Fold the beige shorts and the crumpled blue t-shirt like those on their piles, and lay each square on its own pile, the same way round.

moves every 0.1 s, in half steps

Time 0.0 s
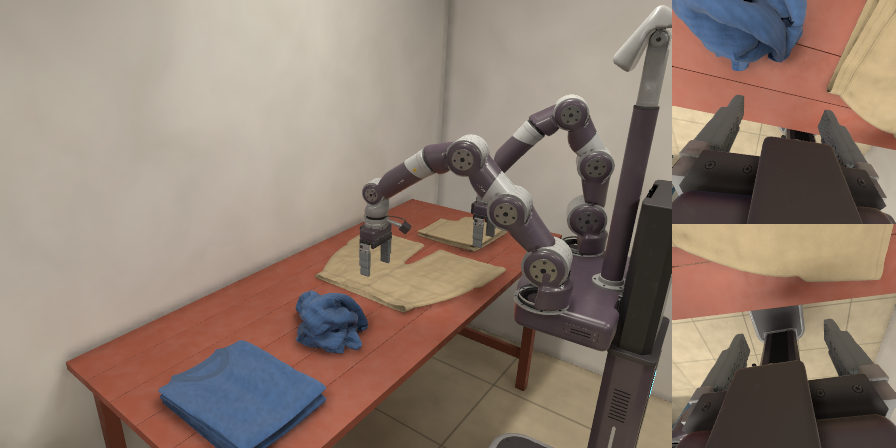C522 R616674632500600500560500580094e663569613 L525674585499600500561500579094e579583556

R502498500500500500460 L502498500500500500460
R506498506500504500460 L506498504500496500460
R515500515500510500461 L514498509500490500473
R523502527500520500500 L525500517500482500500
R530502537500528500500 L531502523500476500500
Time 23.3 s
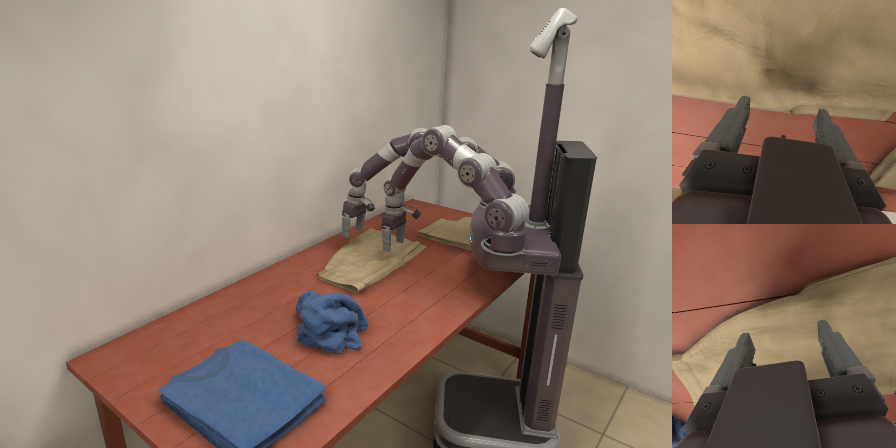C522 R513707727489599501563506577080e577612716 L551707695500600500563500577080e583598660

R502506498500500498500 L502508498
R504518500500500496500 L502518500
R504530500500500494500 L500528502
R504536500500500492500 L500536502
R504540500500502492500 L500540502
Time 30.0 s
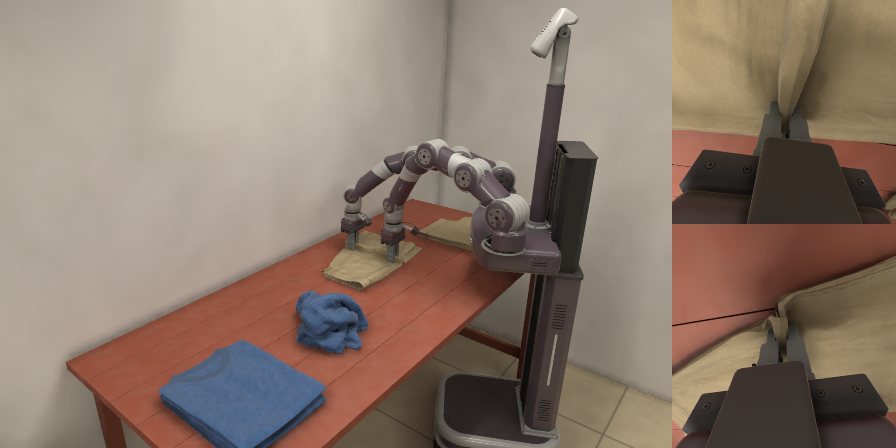C522 R514724727500600501564500577012e571629717 L550723697500600500564500577012e579611665

R502474498e498476500 L502474496e498474502
R502460498500500500495e498464500 L502462498e500462500
R502448498500500500495e500456500 L502450498e502454498
R502444498500500500495e500454500 L502446498e502452498
R502452498e500460500 L504454498e500458500
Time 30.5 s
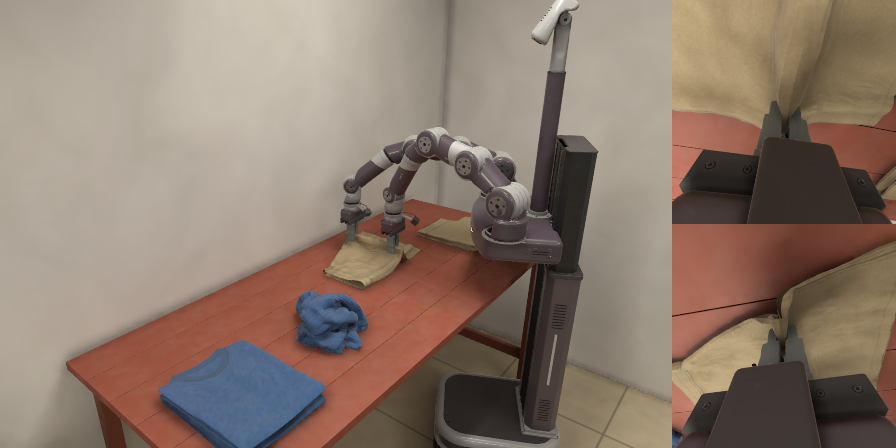C522 R514712727500600500564500577010e571617717 L550712697500600500564500577012e579599665

R502458498e500464500 L502460498e498462500
R502460498e500464500 L502460498e498462500
R502458500e500464500 L502458498e498462500
R502458500e500464502 L502458498e498460500
R502454498e500462500 L502456498e498460500
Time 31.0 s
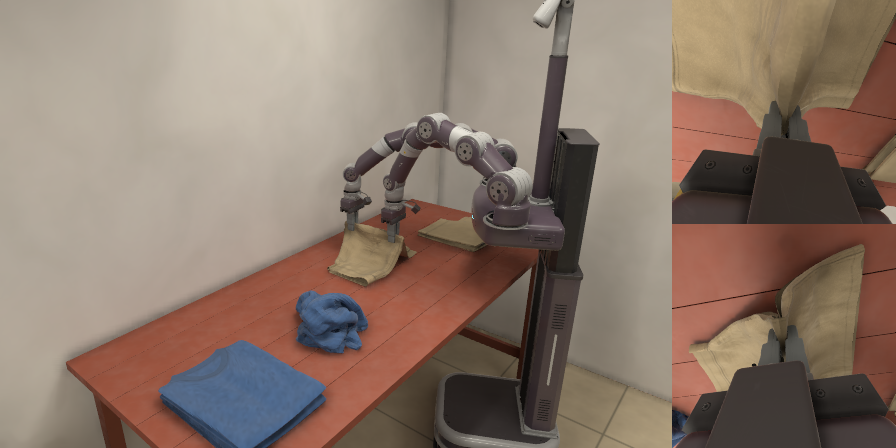C522 R514701727500600500564500577010e571606717 L550701697500600500564500577012e579588665

R502456498e500464500 L502456498e500460500
R502460498e498466500 L502460498e498464500
R502460498e498466500 L502460498e498464500
R502458498e500464500 L502458498500500500495e498462500
R502458498e500464500 L502460498500500500495e498462500
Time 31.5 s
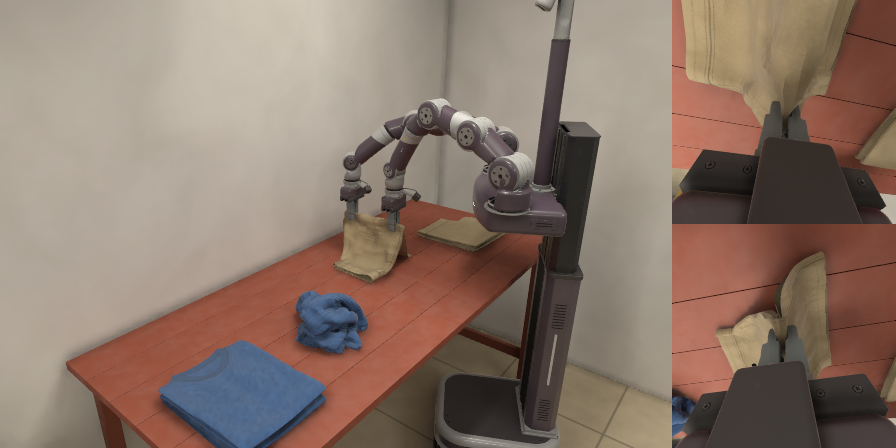C522 R514690727500600500564500577010e571595717 L550689697500600500564500577009e579576665

R502464498e498470500 L502466498500500500495e496468502
R502476498e498480502 L502476498500500500495e496476502
R502488498
hold
hold
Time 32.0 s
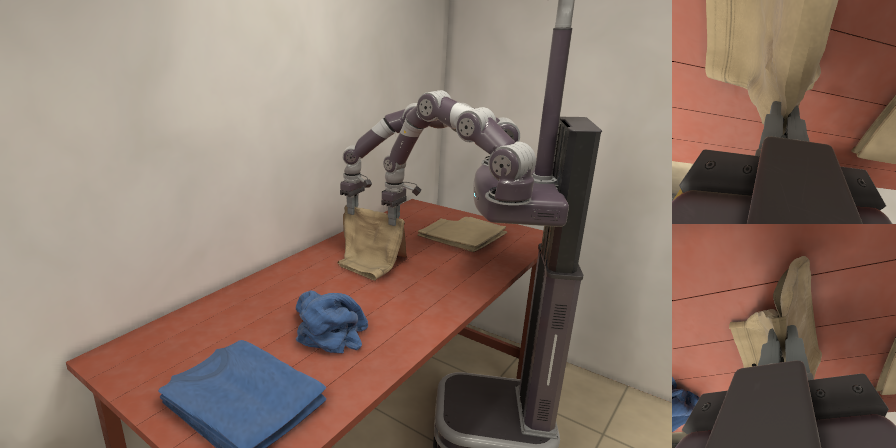C522 R514685727500600500564500577010e571589717 L550685697500600500564500577009e578571666

hold
hold
L502496498
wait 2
R504482500500502502500 L502484496500502502500
R504466500498504502500 L502466494500506502500
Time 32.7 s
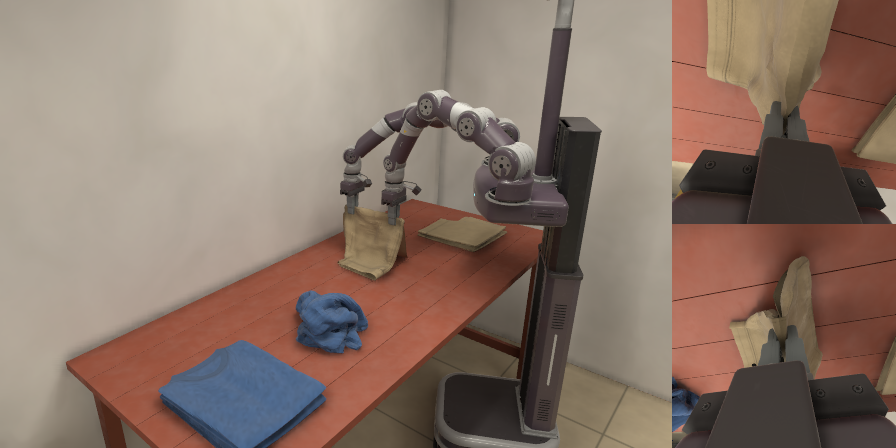C522 R513684728500600500564500577010e571588717 L550684696500600500564500577009e579570665

R508448498498508502500 L502448492498508502500
R510436500498510502500 L499438488498510502500
R512434501496512502500 L497436486496512502500
R514436503496516502500 L495440486496516502500
R514448505496520502500 L491450486496520504500
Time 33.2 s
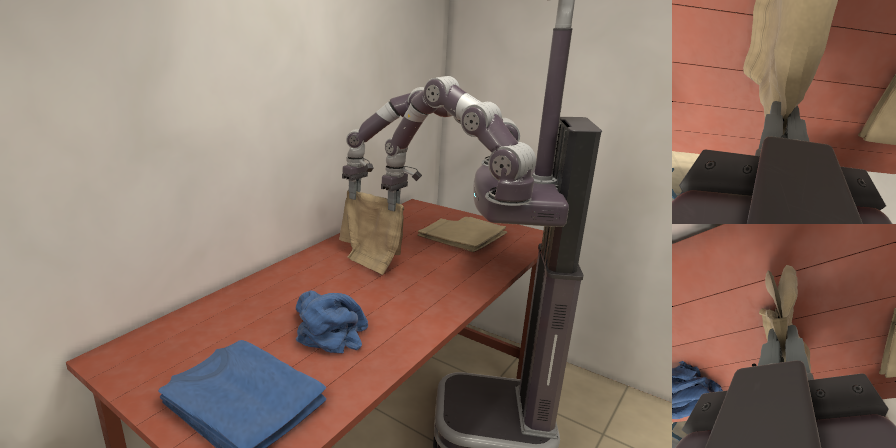C522 R516668728497600497572504569010e576574718 L549668694497600498572503569009e583559660

R516460507498524504500 L487460487496524504500
R518466509498526504500 L486466489496526504500
R518468511496524504500 L484470489498526504500
R521470513496524504500 L484472489498524504500
R521472513498526504500 L482474489496524506500
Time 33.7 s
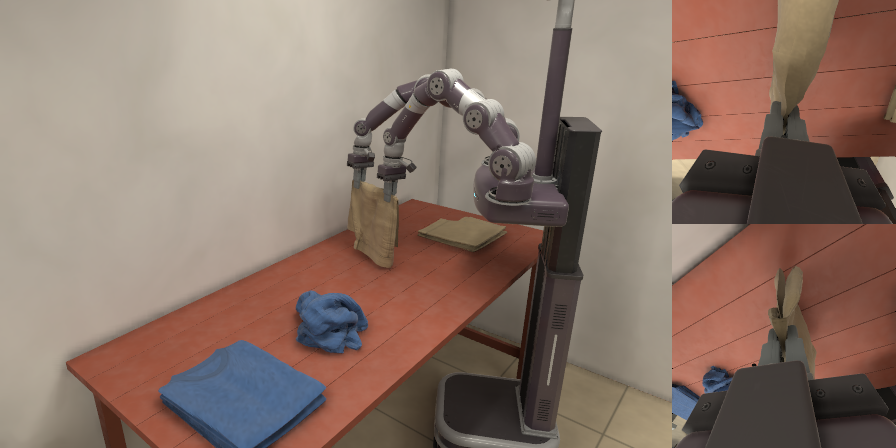C522 R520659732491600496586510551010e582564720 L545659691493600497586508550009e584554656

R520476511498526504500 L480476489496526506500
R520480511498526504500 L478480489498526504500
R518482509498526504500 L478482491498524504500
R516484505496524504500 L478484491498524506500
R514486503498524504500 L478486493498526506500
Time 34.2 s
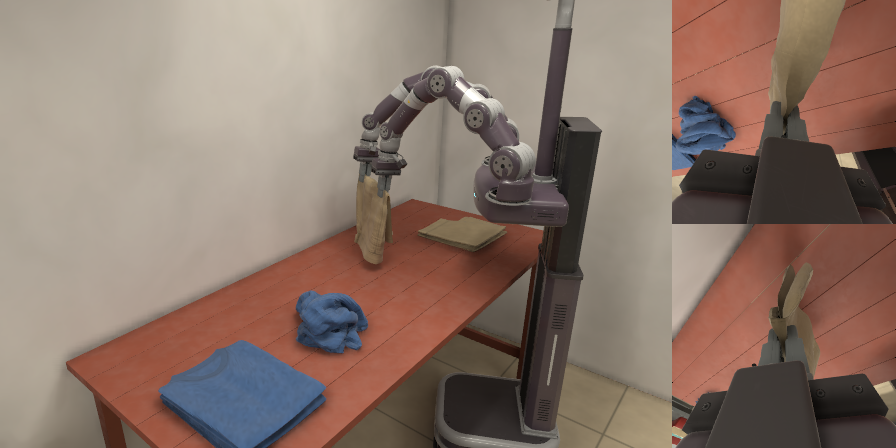C522 R525654735486599496595514528010e588557721 L538654689487599497595513528009e584552654

R512486503500526502500 L478488493498526504500
R512486501500526502500 L476488495500526504500
R514490501500526502500 L474490495500524504500
R512490501500526504500 L472490497500524504500
R512490499500526504500 L470490499500526504500
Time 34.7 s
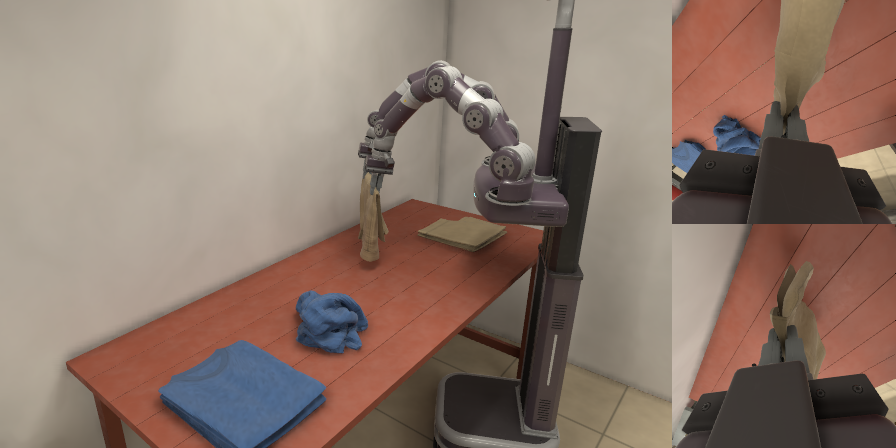C522 R528652736483599500598517504009e591553720 L530652688483599500598517504009e581552652

R512490499500524504500 L470492499500526504500
R510492500500524502500 L468492501500526504500
R510492498500526502500 L464492504500526504500
R510494496500526504500 L464494504500524504500
R508496496500520504500 L472496501502520504500
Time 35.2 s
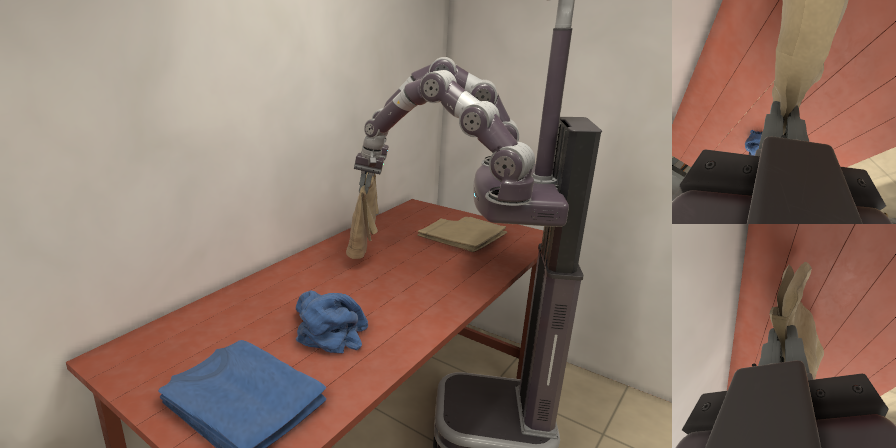C522 R530650736480598504596520480009e594550718 L520650689481598504596520480009e577555651

R506496496500514502500 L482496501502514504500
L492496500
R502496498500502500500 L500496498500502502500
hold
hold
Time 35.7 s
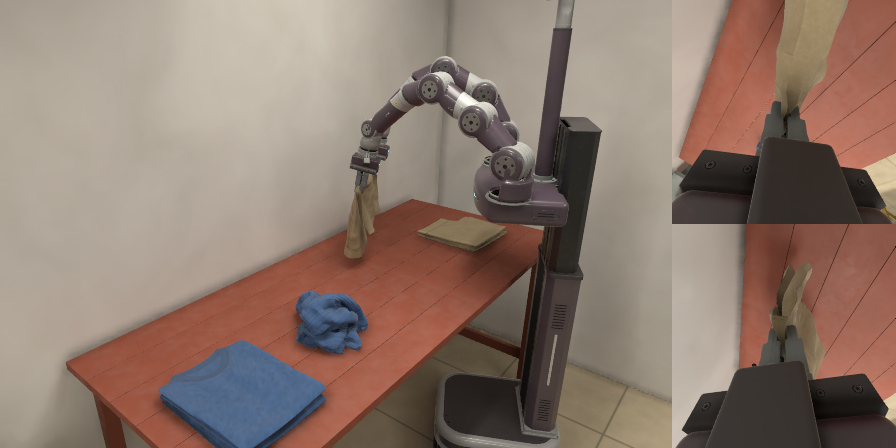C522 R531650736480598506594521474009e595549718 L518650689479598506594521474009e576556651

L502498498
hold
hold
hold
hold
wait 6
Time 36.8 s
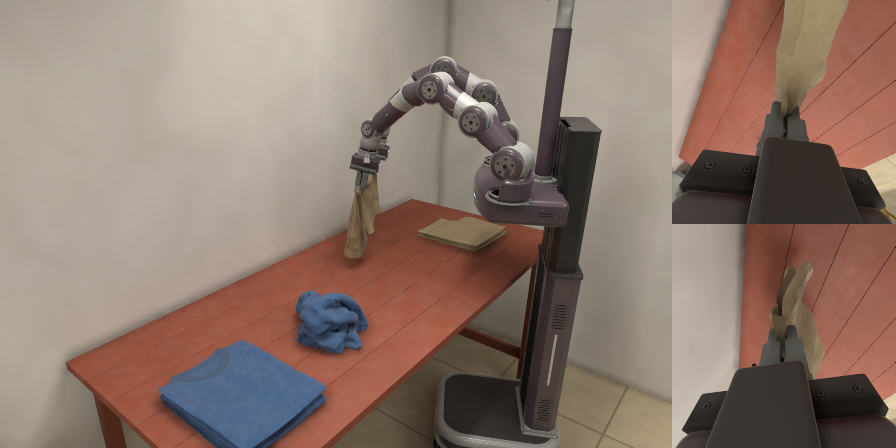C522 R531650736480598505594521474009e595549718 L518650689479598506594521474009e576556651

B498499498
B492495490
B482488479
B471481467
B461476456
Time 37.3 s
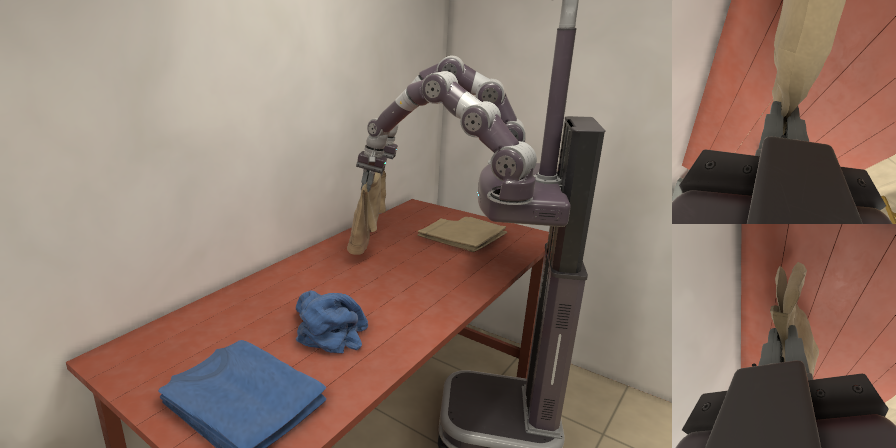C522 R543651745481598507593520468009e607549724 L527651699480598508592521468009e585555658

B454473447
R508496502 B449470442
B447469440
B448469441
B450471444
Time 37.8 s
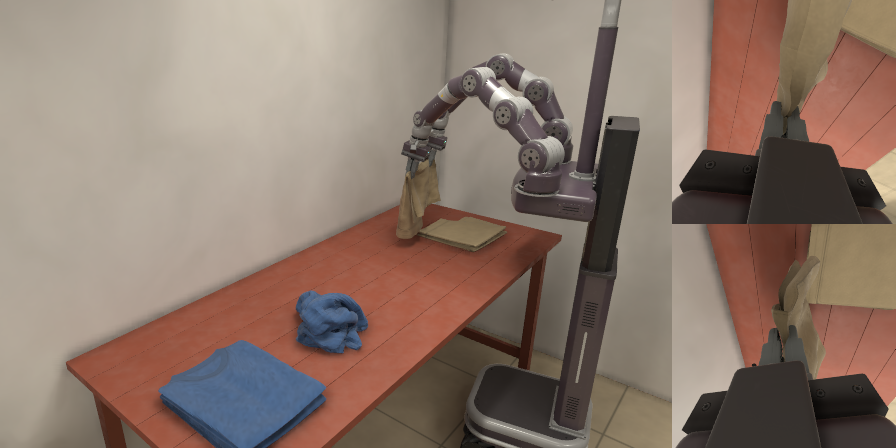C522 R599650776482598511583521449009e655549740 L574650735482598511583521448009e618555681

L498498496 B456474450
B463478457
B472482467
B483489480
B493496492
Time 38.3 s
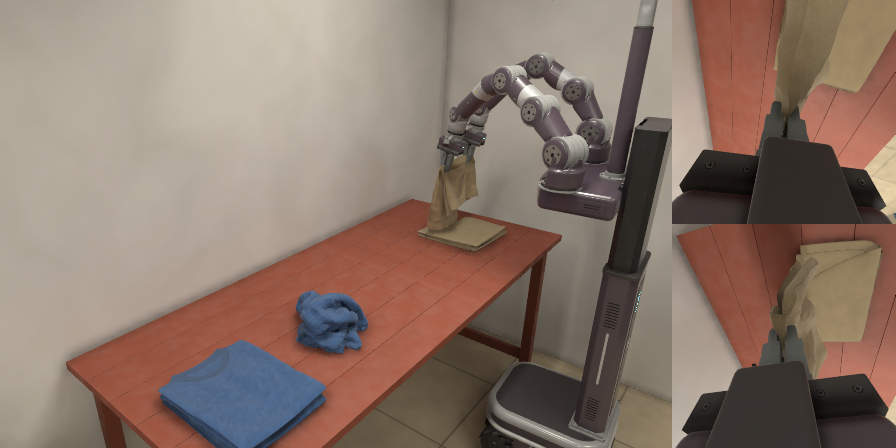C522 R638650788483598513575521437009e688550745 L607650751483598514574522437009e643556691

hold
hold
hold
hold
hold
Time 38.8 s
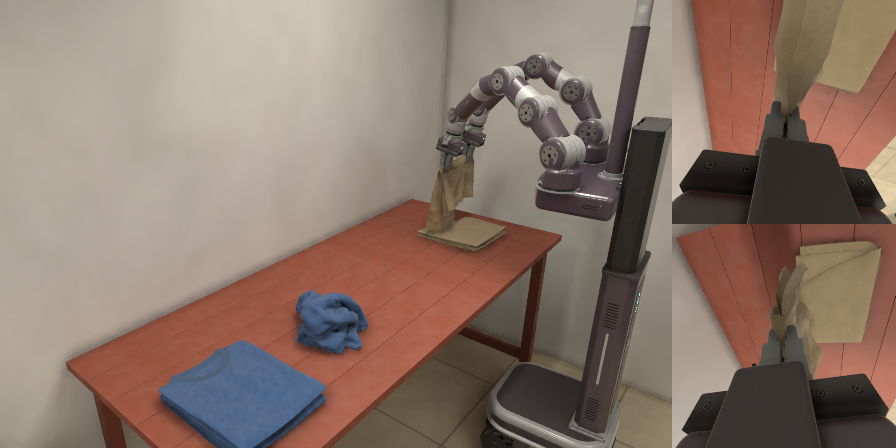C522 R637651788484598513575521437009e688549745 L606650751484598514575521437009e643556691

hold
hold
hold
hold
hold
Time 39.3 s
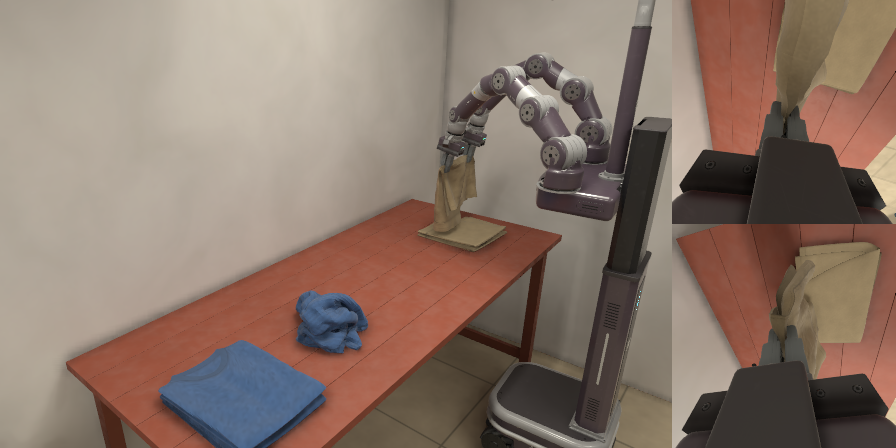C522 R637650788484598513575521437009e688550745 L606650751484598514574521437009e643556691

R502496498 L502496498
R494496504 L494498504
R482498511502500502500 L482498511502500502500
R469500519 L469498519
R459498526502500504500 L459498526502500504500
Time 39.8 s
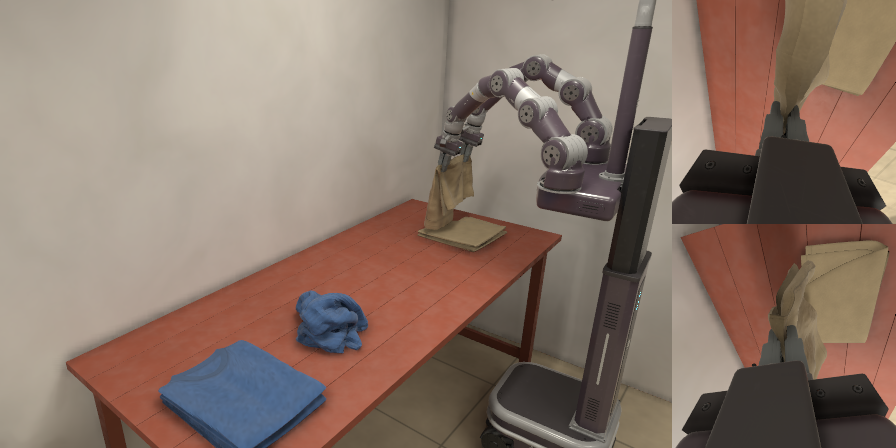C522 R634651791483598514575522437009e686552746 L603650754483597515574522437009e641559693

R455498528504502506500 L457500528504500506500
R457498528504502506500 L457498530
R459496528504500506500 L459498528504500504500
R457498528504500506500 L459500528504500506500
R457500528504500506500 L457502530504500508500
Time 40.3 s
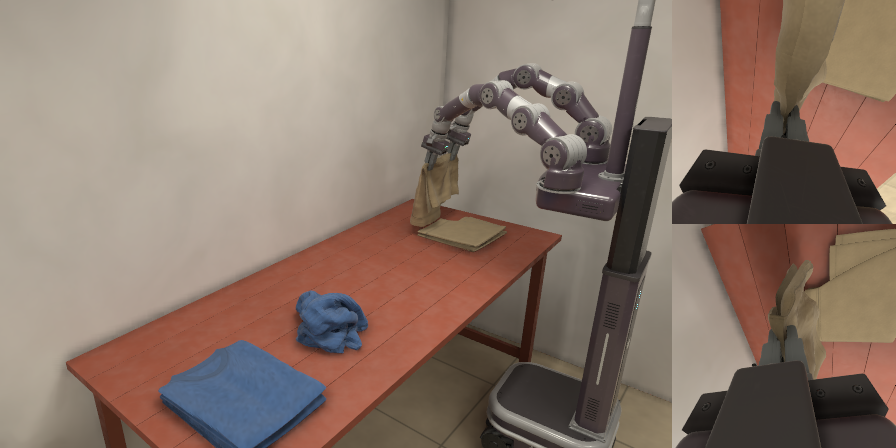C522 R621651799480596517573527438009e680560751 L590651763480596517574527438009e636569697

R459502528506500506500 L457504530506500506500
R459508528506500508500 L459510528506500506500
R461516524506500508500 L463516524506500508500
R469526519506500508500 L471528519508500510500
R481536513506500508500 L479538513508500508500
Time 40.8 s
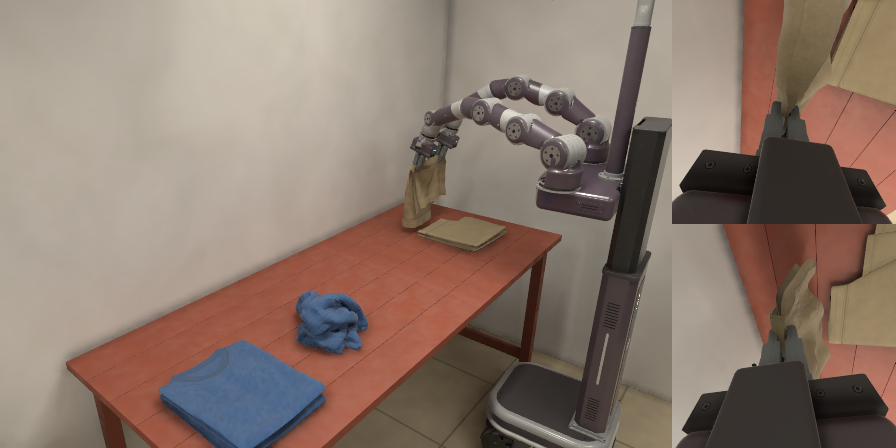C522 R610656807475594521572533439009e675571754 L580656771474594522572534440009e631584701

R496542502506500508500 L494542502506500508500
R510542492506500508500 L510540492506500508500
R523534483506502508500 L523534481504500508500
R533528475504502506500 L531530473504500506500
R535526473504500504500 L535528471504500504500
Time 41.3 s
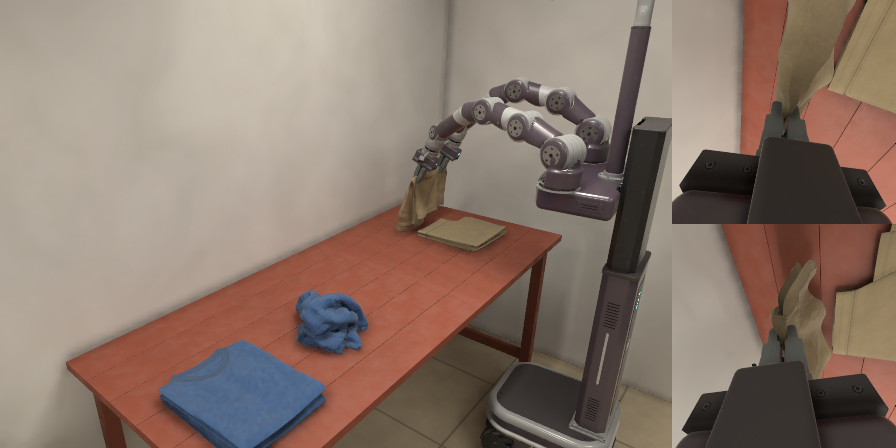C522 R613667805469591526569541441009e675572754 L582667769468591527570541442009e633581701

R535528475504500504500 L535528473502502504500
R533530475504500504500 L535530475502500504500
R533530475502500504500 L535530475502500504500
R535528475502500504500 L535528473502500504500
R535524475504500504500 L535524473504500504500
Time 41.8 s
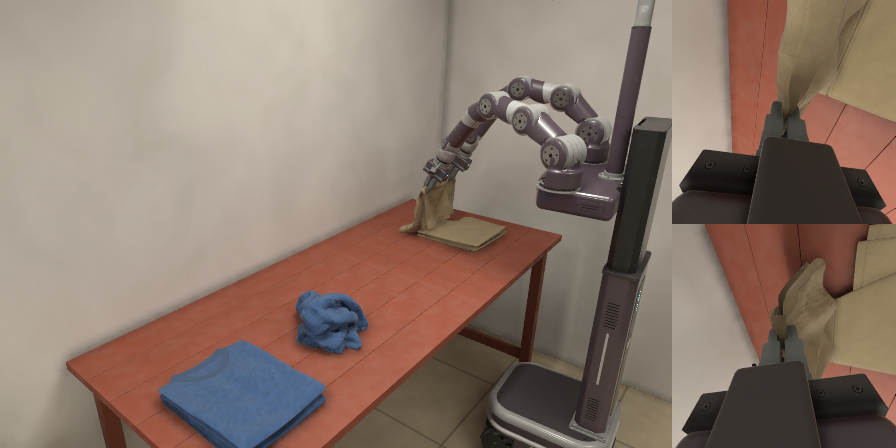C522 R622676799465589529568545442009e678570753 L591676762465589529568545443009e637577700

R529518479 L529518477
R521512483 L521512481
R512506490 L512508490
hold
hold
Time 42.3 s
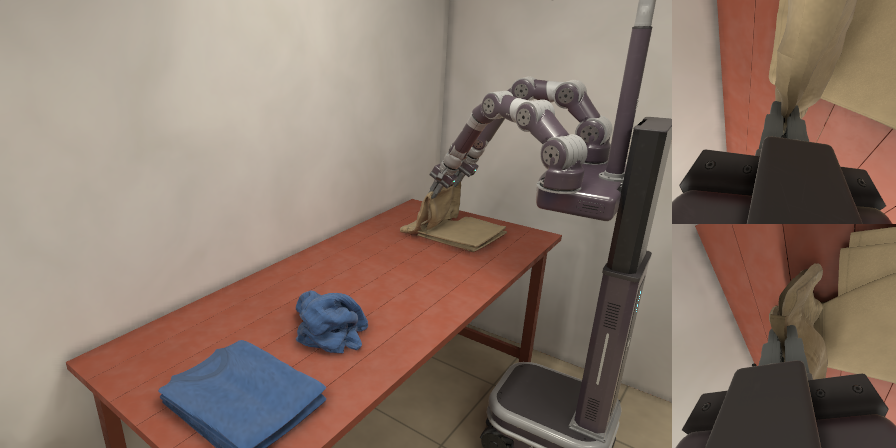C522 R627679795465589530568546443009e680572751 L596679759464588530568547443009e639577699

hold
R500496496502500502500
hold
L502496496
R502498498 L502496496
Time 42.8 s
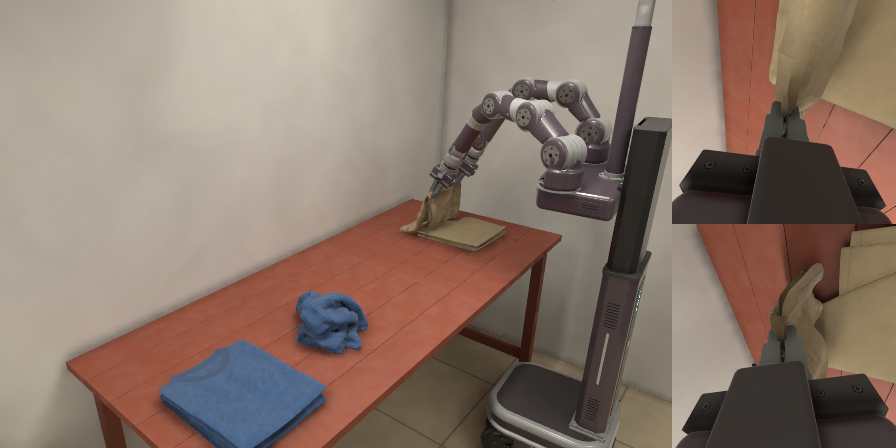C522 R627679795464588530568547443009e680572750 L596679759464588530568547443009e639577699

hold
L502498496
hold
hold
hold
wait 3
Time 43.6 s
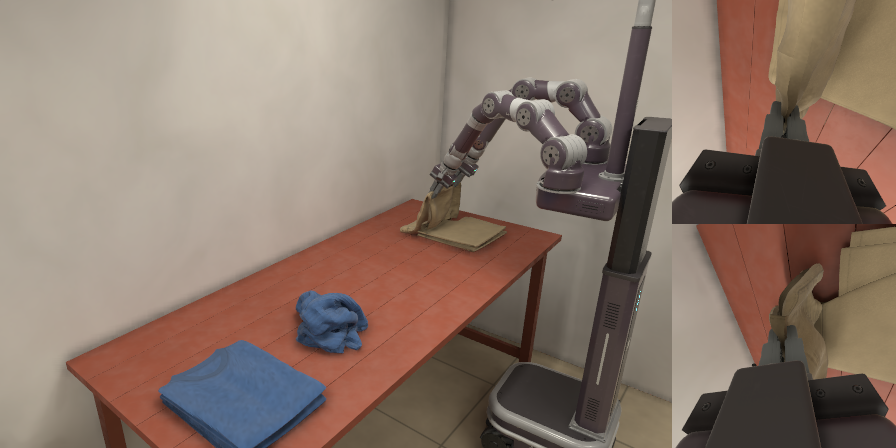C522 R627679795464588530568547443009e681572750 L596679759464588530568547443009e639577699

Re504508496 Le498500500
Re510512490
hold
R502498496 L504498496502500502500
R510502492 L510502492
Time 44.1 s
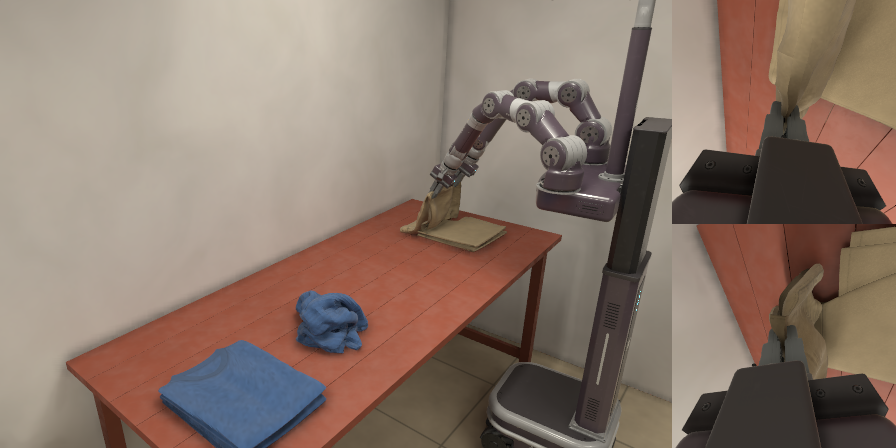C522 R627679795464588530568547443009e682573749 L596679758464588530568547443009e640577699

R517504485502500502500 L517504485502500502500
R525506479502500504500 L527508479502500504500
R531510475504502504500 L531510477502500504500
R533512475504502504500 L533514475502500504500
R533514477 L533516475502500504500
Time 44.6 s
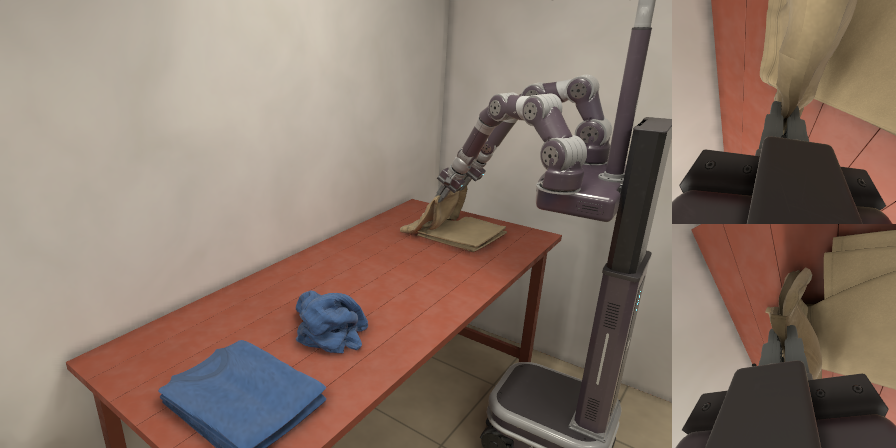C522 R634682790462587532566550444009e690577743 L603682754462587532566550444009e645579695

R531518477502500502500 L529516475504500504500
R527518477504500504500 L525516479
R521512481 L521514483502500502500
R517510483500500502500 L519512485
R515510483500500502500 L515510485502500502500
